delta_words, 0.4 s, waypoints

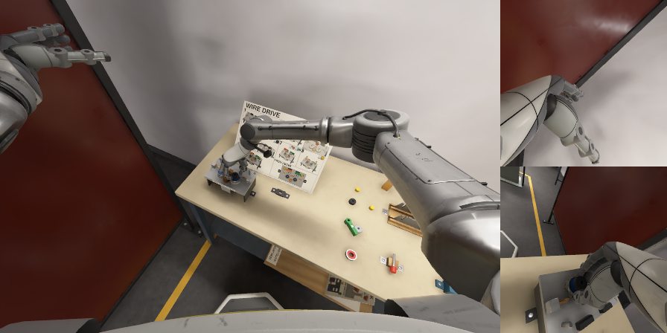R -59 654 478, 1 100 1, -95 1 -31, 29, tips 15 28 135, 26 73 135, 7 73 135, -11 44 71. L -315 146 404, 51 10 85, 85 7 -52, 104, tips 9 10 133, 25 -112 135, 6 -113 135, -11 -113 131. Base. Camera 781, 0 78 62, 100 0 0

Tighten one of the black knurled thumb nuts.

R left 2 near 2 tipnear 1 ccw 41 close 1t500500499m500500500r500500500 L down 1 tipaway 0 B500500500
